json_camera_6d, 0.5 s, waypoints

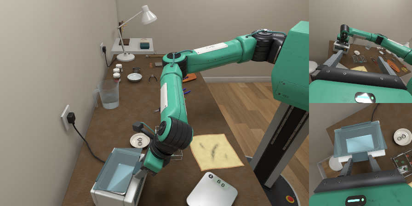R -43 214 615, -47 64 61, 24 -57 79, 50. L 414 38 459, -90 -9 42, 36 -71 61, 110. Camera 1498, 2 -81 -59
{"right": {"position": [-0.043, 0.214, 0.615], "rotation": [-0.850, -0.516, -0.107, 0.244, -0.566, 0.787], "gripper": 0.050}, "left": {"position": [0.414, 0.038, 0.459], "rotation": [-0.244, -0.700, -0.672, 0.359, -0.708, 0.608], "gripper": 0.110}}

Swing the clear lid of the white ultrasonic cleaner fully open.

{"right": {"position": [-0.078, 0.157, 0.587], "rotation": [-0.827, -0.546, -0.132, 0.248, -0.566, 0.786], "gripper": 0.048}, "left": {"position": [0.413, 0.038, 0.460], "rotation": [-0.243, -0.700, -0.671, 0.359, -0.708, 0.608], "gripper": 0.110}}
